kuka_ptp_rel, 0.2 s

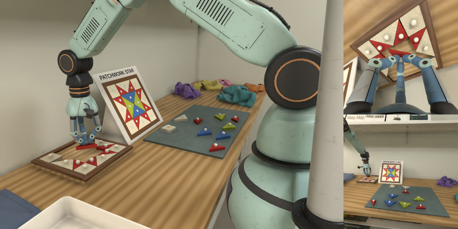R joints -4 44 85 -1 46 -26, 565 35 84, -1 -1 -100, 86 51 -1, 7, tips 0 -11 146, 10 6 146, -11 6 146. Torso joints 308. Base. Camera -2 550 419, 42 -85 -33, -90 -45 1

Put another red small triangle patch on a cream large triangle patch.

PTP_REL {A1 -2.38, A2 4.85, A3 -10.02, A4 -0.22, A5 5.14, A6 4.69}
GRIP(0.0)
